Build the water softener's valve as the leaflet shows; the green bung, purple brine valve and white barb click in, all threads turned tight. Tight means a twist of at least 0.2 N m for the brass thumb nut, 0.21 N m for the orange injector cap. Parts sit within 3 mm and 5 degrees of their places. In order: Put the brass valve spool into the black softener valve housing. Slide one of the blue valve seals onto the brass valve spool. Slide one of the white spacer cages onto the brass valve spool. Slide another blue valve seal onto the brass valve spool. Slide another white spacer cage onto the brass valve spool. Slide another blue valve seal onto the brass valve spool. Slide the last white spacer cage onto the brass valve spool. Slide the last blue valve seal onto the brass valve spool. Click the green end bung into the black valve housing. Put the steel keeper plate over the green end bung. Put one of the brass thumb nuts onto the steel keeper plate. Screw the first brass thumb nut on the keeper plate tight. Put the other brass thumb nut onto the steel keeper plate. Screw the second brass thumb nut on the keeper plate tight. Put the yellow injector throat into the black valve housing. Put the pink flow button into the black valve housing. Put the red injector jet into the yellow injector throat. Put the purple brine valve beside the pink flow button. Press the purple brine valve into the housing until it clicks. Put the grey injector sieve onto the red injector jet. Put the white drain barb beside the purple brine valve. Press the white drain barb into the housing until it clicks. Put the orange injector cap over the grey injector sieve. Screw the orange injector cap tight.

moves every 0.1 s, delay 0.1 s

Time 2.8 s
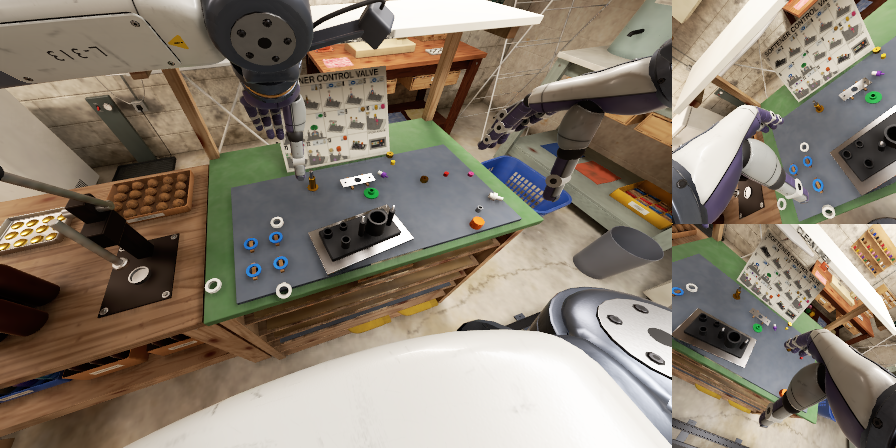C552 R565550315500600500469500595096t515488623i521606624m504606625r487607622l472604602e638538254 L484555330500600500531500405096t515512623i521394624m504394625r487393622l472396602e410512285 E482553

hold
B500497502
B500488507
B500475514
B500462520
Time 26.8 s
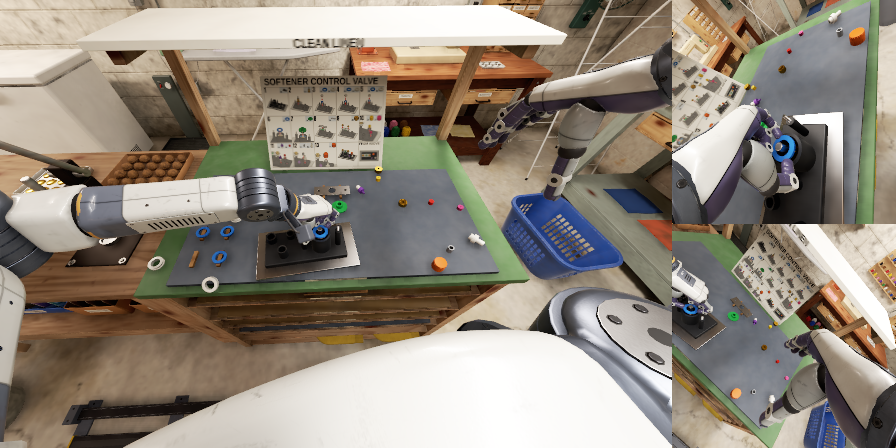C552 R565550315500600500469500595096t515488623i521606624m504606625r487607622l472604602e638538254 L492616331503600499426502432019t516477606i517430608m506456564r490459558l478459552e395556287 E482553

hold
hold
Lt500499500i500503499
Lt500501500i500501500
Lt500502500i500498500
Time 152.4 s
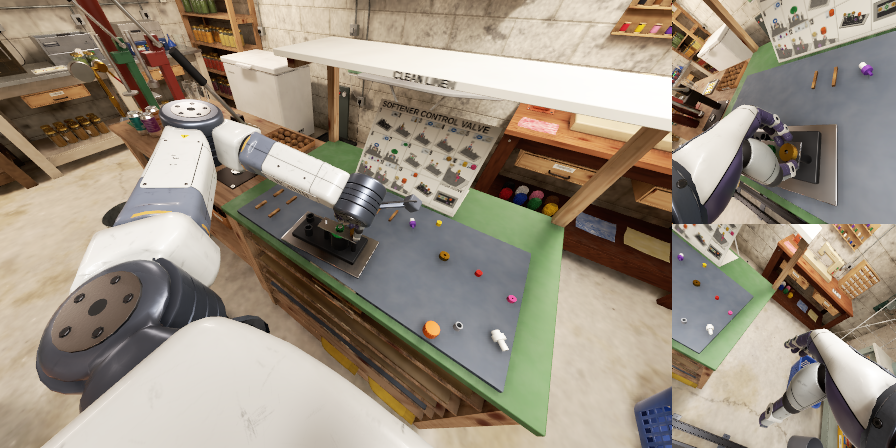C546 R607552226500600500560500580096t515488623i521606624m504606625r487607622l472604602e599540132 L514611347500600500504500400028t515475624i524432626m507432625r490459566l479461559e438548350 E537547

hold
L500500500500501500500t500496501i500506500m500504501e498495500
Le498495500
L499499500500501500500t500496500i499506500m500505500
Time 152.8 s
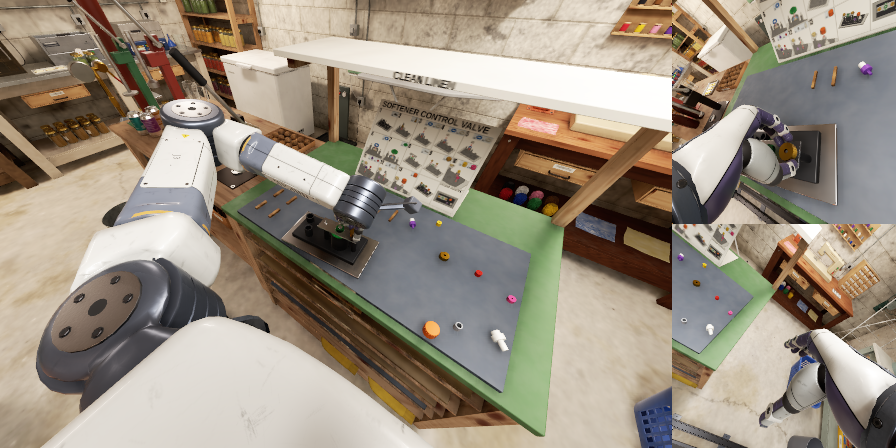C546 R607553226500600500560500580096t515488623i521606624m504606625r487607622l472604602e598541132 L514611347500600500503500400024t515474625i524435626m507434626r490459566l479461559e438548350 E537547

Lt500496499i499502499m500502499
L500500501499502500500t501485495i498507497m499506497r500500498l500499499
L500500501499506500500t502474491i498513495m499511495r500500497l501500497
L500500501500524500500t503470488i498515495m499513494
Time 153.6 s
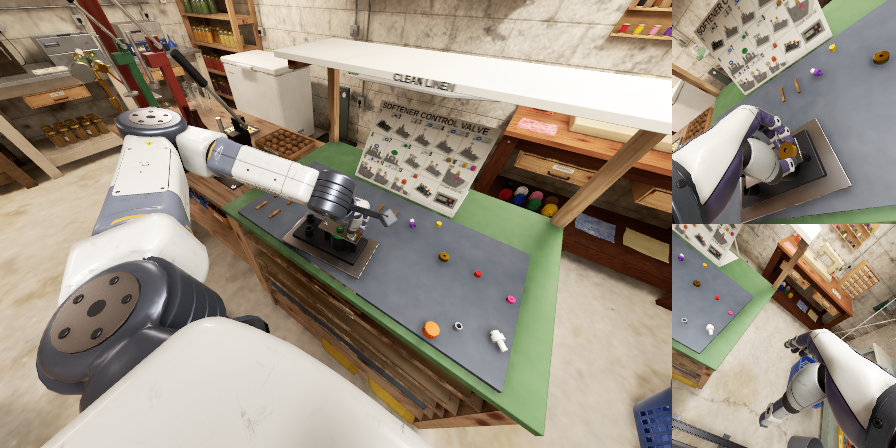C546 R607553226500600500560500580096t515488623i521606624m504606625r487607622l472604602e598540132 L514612347499600499447499415016t515470624i524438625m505439624r490460561l479461555e423549345 E537547

Re502503501 L501500500500549499500l500500498
L501500500500545499500
L501500500500543499500m501513494r499499498l500499498
L501500500499541499500t502473490i497514495m501510496
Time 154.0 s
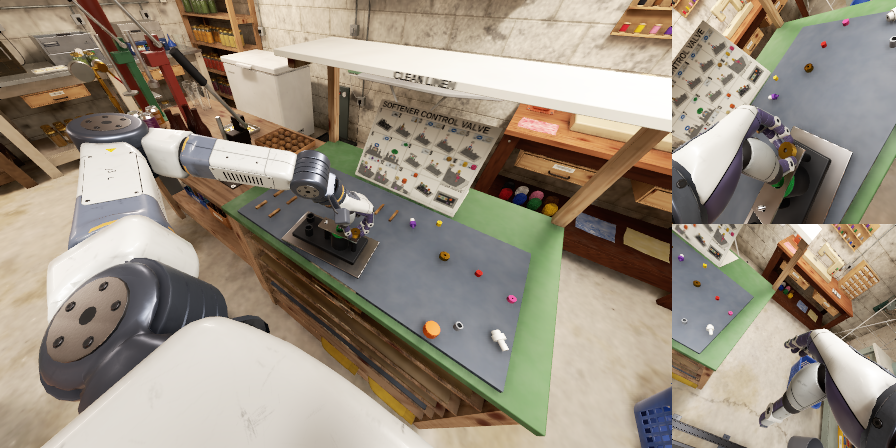C546 R607552226500600500560500580096t515488623i521606624m504606625r487607622l472604602e599540132 L514611346499600500406499465016t516470624i524438625m505439624r491460559l479461553e411548337 E537547

L501499500500541499500t500479493i498512496m501508497r500499498
L501499499500542500500r500499499l500499499e512496508
L501500499500542500500i498512496m500507497
L500500499499546500500t499478492m500508497r500499499l500499499
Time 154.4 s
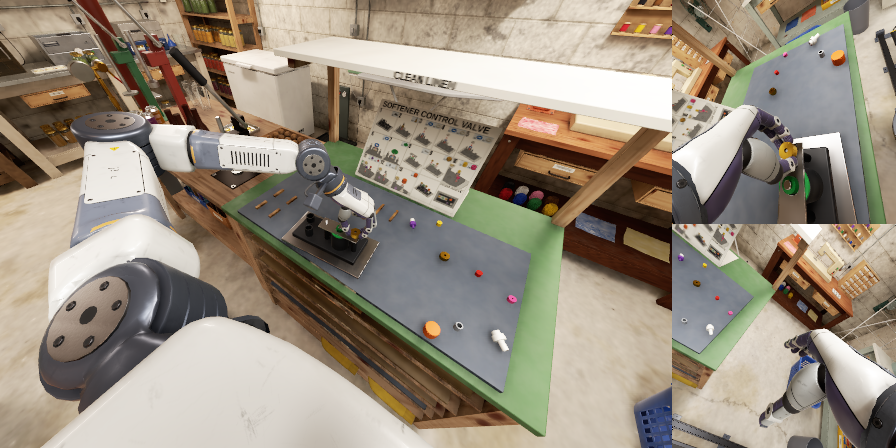C546 R607552226500600500560500580096t515488623i521606624m504606625r487607622l472604602e599540132 L514611347499600500402499519017t516471624i524438625m506439624r490458557l478459551e412548338 E537547

L500500498499553499500t499473490i498514495m500509496r500499499e532497518
L500499498499557499500t499470488i498517494m500511495
L501499498500560500500t499468486i498518493m500512494
L501499498500560500500e551500519
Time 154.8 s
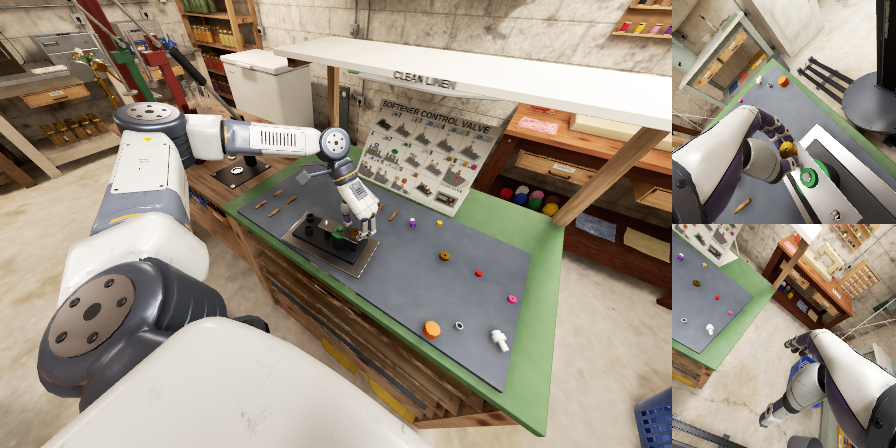C546 R607552226500600500560500580096t515488623i521606624m504606625r487607622l472604602e598540132 L514611346500600500438500578017t519470624i524437625m506440624r490457556l478459551e423547344 E537547

L500499498500561500500t495468486
L501499498500560500500t492469486i496515494e551496512
L502499498500560500500t489469486
L504499498500548500500t488470487i497513495
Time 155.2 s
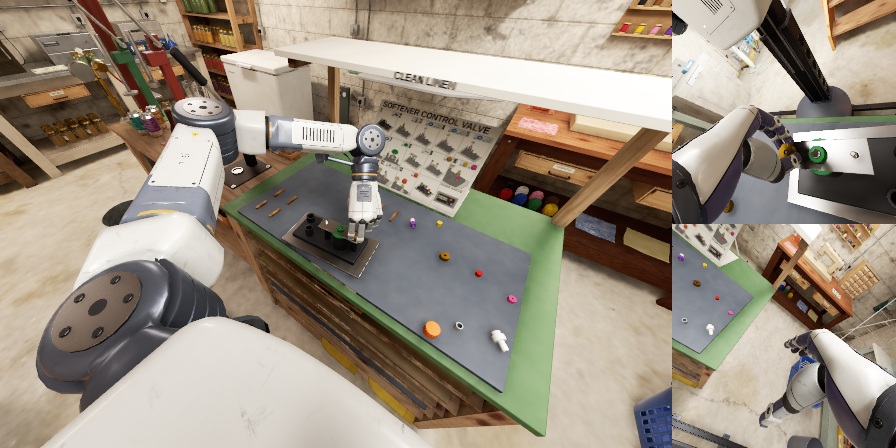C546 R607552226500600500560500580096t515488623i521606624m504606625r487607622l472604602e599540132 L514611346500600499513500599013t524468623i523441624m506440624r490457556l478459551e443547351 E537547

L504499499501527500500
Lt493473488
L505498498501502500500t493475489i499511495
Lt492478490i499510496m499511495
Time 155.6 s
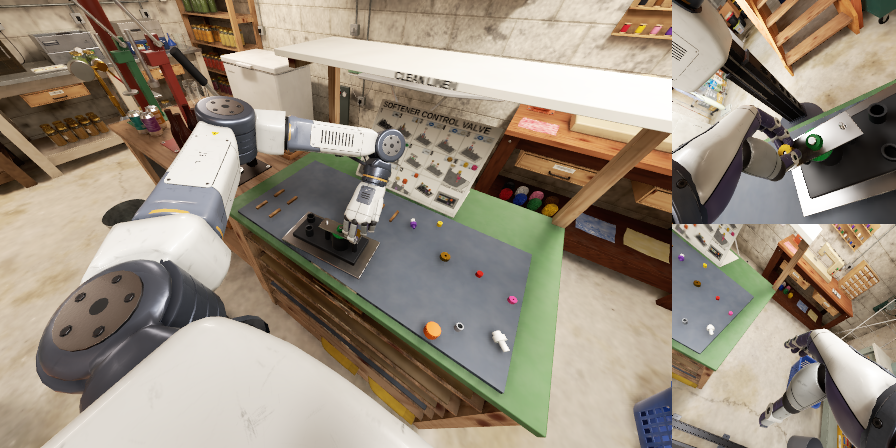C546 R607552226500600500560500580096t515488623i521606624m504606625r487607622l472604602e599540132 L514611346500600499545501589009t527464622i523442624m506440624r490457556l478459551e452547352 E537547

Lt491479491m499510495
L505498498501499500500t493485495i498507498m500507497
L503498499501495500500t497495499i499503499m501503499
L502498499502488500500t500501500i500499500m501499500e492497499
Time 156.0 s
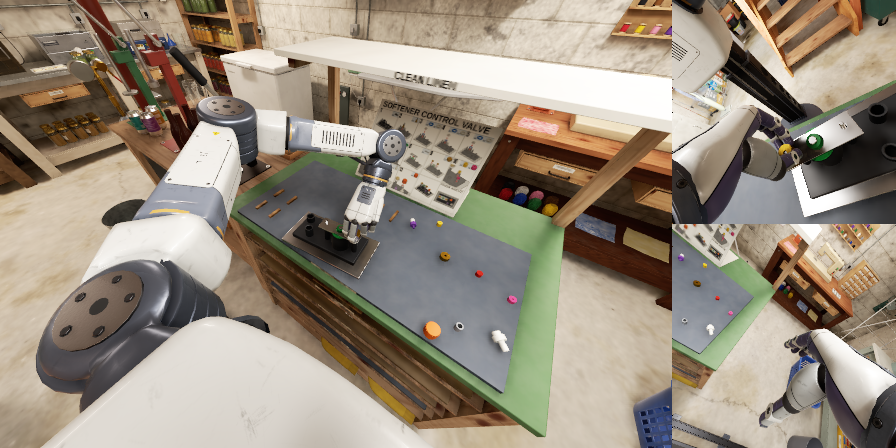C546 R607552226500600500560500580096t515488623i521606624m504606625r487607622l472604602e599540132 L514611346499600499545501589009t528465623i523441624m506440624r490457556l478459551e453547352 E537547

L502499500502474499500t500503500i500497500m500497500
L502499500501462499500t499504500i500495500m500495500e472500496
L501500501501455500500t492506501i500494500m500494501r500500503l500501503
L500500501500453500500t487506501i500494500r500501504e460501491
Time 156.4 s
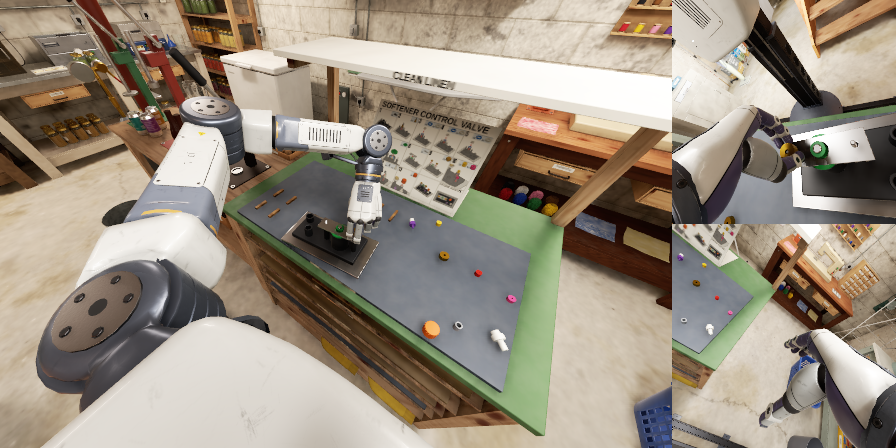C546 R607552226500600500560500580096t515488623i521606624m504606625r487607622l472604602e598540132 L514611346500600500509500600019t529470623i524437625m507435624r490457556l478459551e446547352 E537547

L500500500500452500500t485506501i500496501r500502507l501502506
L500500500500455500500t489504500r500501504l500501503
L500499500500471500500t497501500r500500504e475498491
Lt501499500r500500502l500500502
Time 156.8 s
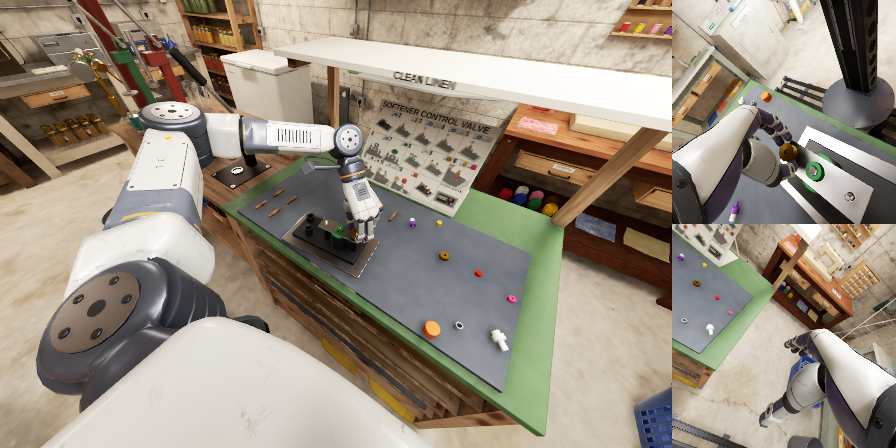C546 R607552226500600500560500580096t515488623i521606624m504606625r487607622l472604602e599540132 L514611346499600500450500586030t513476624i524432625m507432625r490459562l478461556e431548348 E537547

L500500500500498499500r500500502
Lr500500502
Ll501500502
L500500500t500495500i500505500m500504500r500501502
Lr500501501
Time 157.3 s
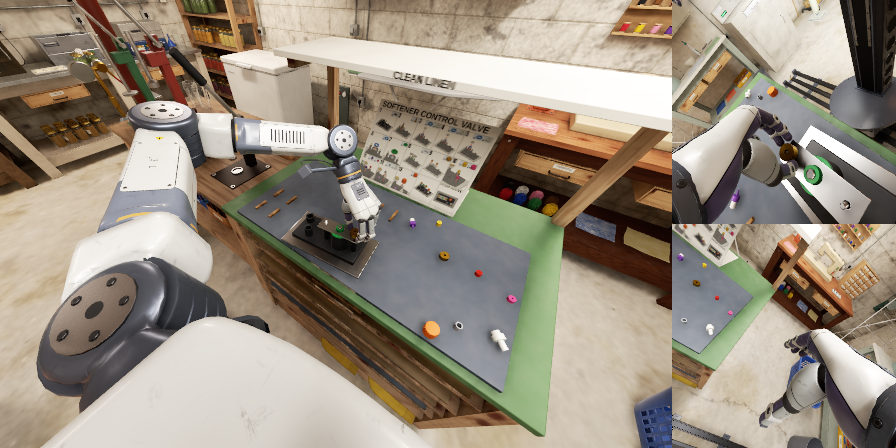C546 R607552226500600500560500580096t515488623i521606624m504606625r487607622l472604602e598540132 L514611346500600499445501584028t515475624i524432625m507432625r490459565l478461558e428547347 E537547

L501500501501501500500t500499500i500506500m500505500
Lt500501500i500505500m500505500
L501500500500502500500t501493498i500503499m499502499
L500500500500502500500t502479494i499508497m499506497r500500497l500500498
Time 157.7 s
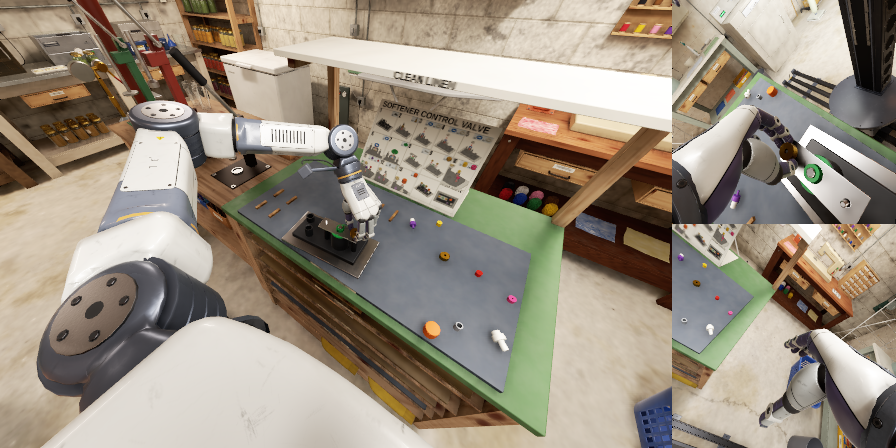C546 R607552226500600500560500580096t515488623i521606624m504606625r487607622l472604602e599540132 L514611346500600500446500584022t515474624i524437626m507437625r490460566l479461559e428547347 E537547

L500501500500512500500t503470489i498513494m499511494
L500500500500529500500t502476492i498511496m500509496r500500497l501500497
L500500499500543500500t502477492i498512496m500510496r500500497e539499512
L500500499500550501500t501474490i497514495m500511495r500500497l501500498
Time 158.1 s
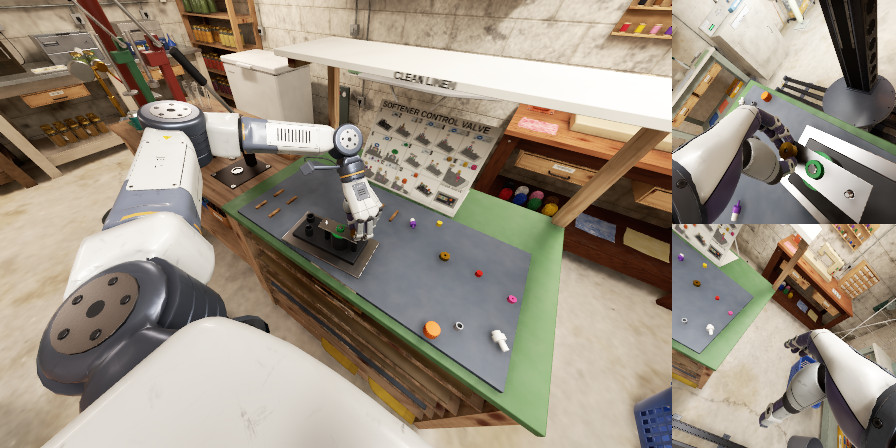C546 R607552226500600500560500580096t515488623i521606624m504606625r487607622l472604602e599540132 L515611346500600500455500589017t515470624i524438625m506438624r490460564l479461557e433547348 E537547

L499500499500550501500t498471488i497517494m500511495r500500497l500500498
L498499499500550501500t495468487i497519493m500511495r500500497l500500498e538496506
L497499500500540500500t492468486l500500498
L497499500500523501500t490469486i497520492m500509495r500499497l500499498
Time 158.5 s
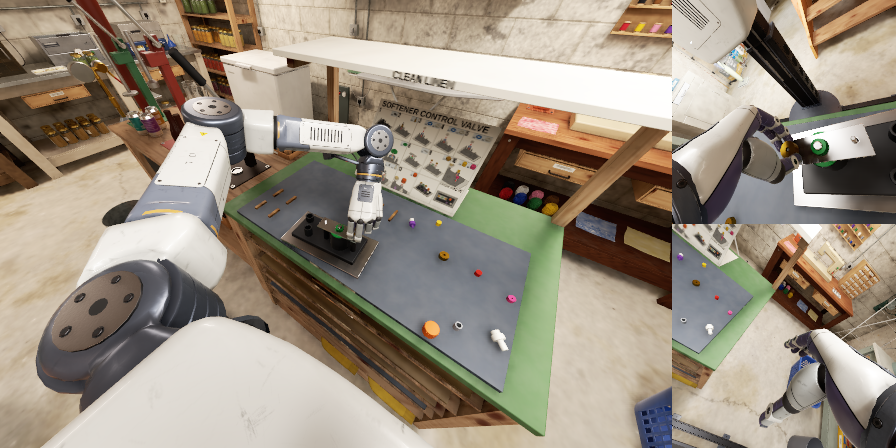C546 R607552226500600500560500580096t515488623i521606624m504606625r487607622l472604602e598540132 L514611346500600500527500596015t525469623i523437625m505442624r491460560l479461554e448547352 E537547

Lt488470487l500499498
Lt486472488i497519493r499499498
hold
L500500499500499500500t495479492i499512496m500509496r500499499l500499499
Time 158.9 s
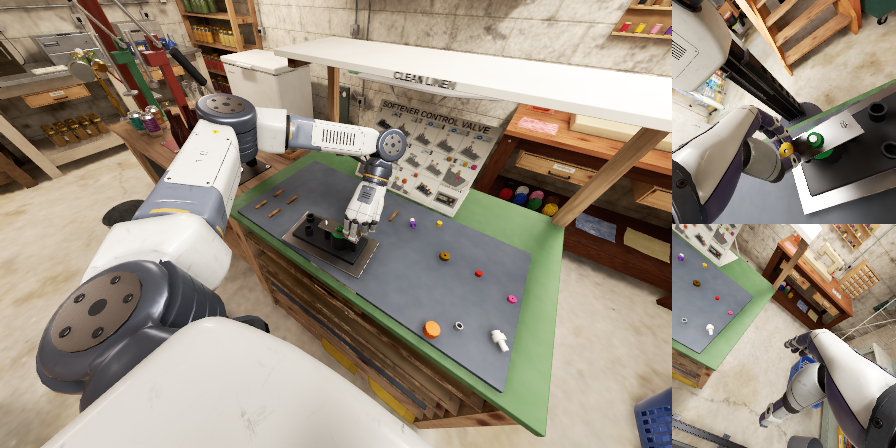C546 R607552226500600500560500580096t515488623i521606624m504606625r487607622l472604602e599540132 L514611346500600500545500589014t523468624i523439625m505439624r490459557l479460552e453546352 E537547

L501500499500495500500t497492498i499504499m500504499r501500500l500499500
L501500499500489500500t501501500i499498500m500499500l500500501
L501500500500476500500t500503500i499496500m500497500l500501501
L500500500500463500500t500504500i500495500m500495500e472500496
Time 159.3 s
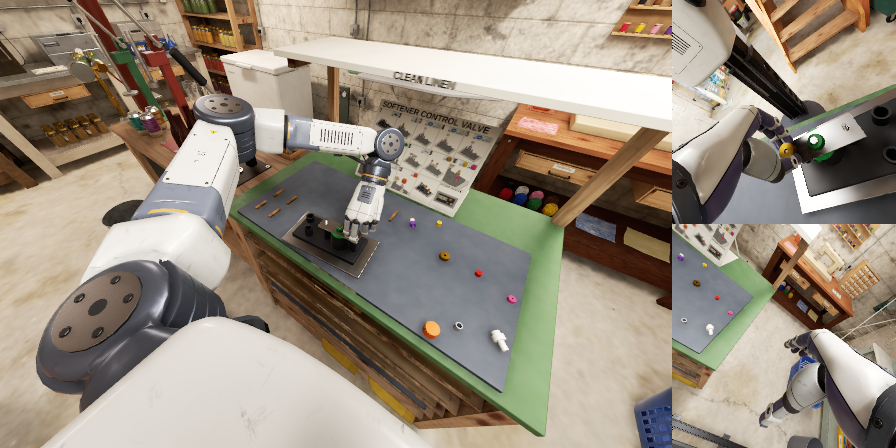C546 R607552226500600500560500580096t515488623i521606624m504606625r487607622l472604602e598540132 L514611346499600500538500592017t523470624i523438625m505439625r491459557l478459552e451547352 E537547

L500500500500455500500
L500500500500453499500i500499500m500498500
L500500500500453499500t497501500i500499500m500499500r499501502l501501502e459501489
L500500500500456500500t494501500m501498500r499501506l501501504
